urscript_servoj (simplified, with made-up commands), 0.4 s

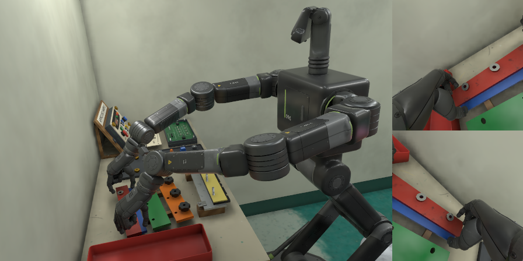R joints 89 9 -107 41 82 -43 32, 713 -97 46, 0 -1 -100, 99 14 0, 36, tips 15 10 125, 15 80 125, 6 43 73, -10 41 63, -21 39 57. L joints 88 18 -102 58 61 -55 62, 682 132 46, 0 0 -100, -99 -14 0, 36, tips 15 -11 124, 15 -80 126, 6 -43 73, -10 -41 63, -22 -40 58. Torso joints 312. Base. Camera 621 870 637, -19 -91 -38, -97 23 -7
right: servoj([1.5513, 0.1634, -1.8734, 0.7085, 1.4394, -0.7565, 0.5610])
right: rq_move(158)
right: set_thumb([0.015, 0.010, 0.125])
right: set_index([0.015, 0.080, 0.125])
right: set_middle([0.006, 0.043, 0.073])
right: set_ring([-0.010, 0.041, 0.063])
right: set_little([-0.021, 0.039, 0.057])
left: servoj([1.5413, 0.3184, -1.7819, 1.0195, 1.0717, -0.9655, 1.0808])
left: rq_move(160)
left: set_thumb([0.015, -0.011, 0.124])
left: set_index([0.015, -0.080, 0.126])
left: set_middle([0.006, -0.043, 0.073])
left: set_ring([-0.010, -0.041, 0.063])
left: set_little([-0.022, -0.040, 0.058])
set_torso([0.312])
set_base([0.000, 0.000, 0.0000])

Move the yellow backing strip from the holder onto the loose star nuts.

right: servoj([1.6152, 0.1850, -1.8477, 0.7532, 1.4482, -0.8188, 0.5596])
right: rq_move(167)
right: set_thumb([0.015, 0.013, 0.125])
right: set_middle([0.006, 0.044, 0.073])
right: set_ring([-0.010, 0.041, 0.065])
right: set_little([-0.021, 0.039, 0.059])
left: servoj([1.6168, 0.3339, -1.7858, 1.0540, 1.1286, -1.0110, 1.0597])
left: rq_move(165)
left: set_thumb([0.015, -0.012, 0.124])
left: set_index([0.015, -0.081, 0.126])
left: set_middle([0.006, -0.043, 0.074])
left: set_ring([-0.010, -0.041, 0.065])
left: set_little([-0.022, -0.039, 0.059])
